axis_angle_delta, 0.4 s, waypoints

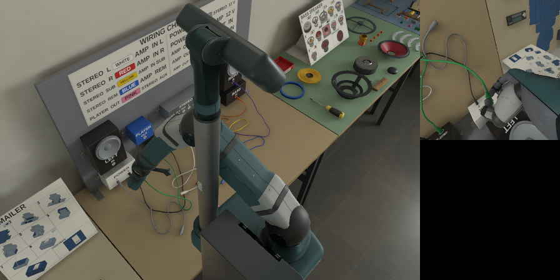R -43 569 203, 48 55 -68, -82 1 -57, 1, tips 18 35 106, 19 57 108, 7 45 63. Base. Camera -373 -164 1326, 44 46 -77, 72 -69 0

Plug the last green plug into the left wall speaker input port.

position: -3.4 6.0 -2.1; rotation: -0.32 -0.29 0.90 3.5; gripper: 0.0; thumb: 0.1 1.0 -0.6; index: 0.2 -1.0 -0.6; middle: 0.0 0.0 0.0
base: 0.0 0.0 0.0
